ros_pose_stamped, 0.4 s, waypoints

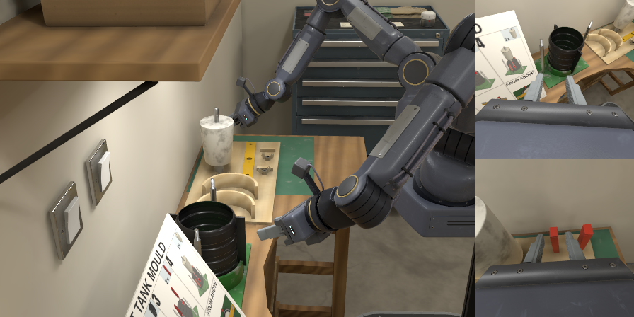R 636 -345 900, 82 -5 -57, -6 -100 0, 38. L 469 444 1048, 64 -51 -57, -63 -78 0, 40. Base. Camera 464 1363 1662, 6 -89 -45, -100 -5 -3
right_pose: {position: {x: 0.6356, y: -0.3448, z: 0.8996}, orientation: {x: 0.886, y: -0.026, z: 0.463, w: 0.015}}
right_gripper: {position: 0.0382}
left_pose: {position: {x: 0.4692, y: 0.4444, z: 1.0480}, orientation: {x: 0.837, y: -0.293, z: 0.435, w: 0.154}}
left_gripper: {position: 0.0396}
base: {forward: 0.0000, left: 0.0000, turn_left: 0.000}

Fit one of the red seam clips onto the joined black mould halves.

right_pose: {position: {x: 0.6466, y: -0.3453, z: 0.8916}, orientation: {x: 0.888, y: -0.024, z: 0.459, w: 0.020}}
left_pose: {position: {x: 0.4689, y: 0.4445, z: 1.0481}, orientation: {x: 0.838, y: -0.294, z: 0.434, w: 0.153}}
base: {forward: 0.0001, left: 0.0002, turn_left: 0.001}
